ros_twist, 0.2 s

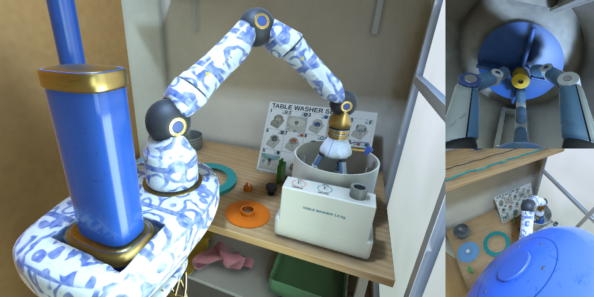R 378 -382 114, 1 0 -100, -93 36 -1, 38, tips 0 -26 146, 26 12 146, -22 15 146. Base. Camera -499 -418 569, 83 40 -39, 43 -90 0

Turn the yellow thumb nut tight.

twist: {linear: {x: -0.001, y: -0.001, z: 0.034}, angular: {x: 0.00, y: 0.00, z: 0.00}}
gripper: {position: 0.040}
thumb: {thumb_x: 0.000, thumb_y: 0.000, thumb_z: 0.000}
index: {index_x: 0.001, index_y: 0.005, index_z: 0.000}
middle: {middle_x: 0.000, middle_y: 0.000, middle_z: 0.000}
cmd_vel: {linear: {x: 0.000, y: 0.000}, angular: {z: 0.00}}
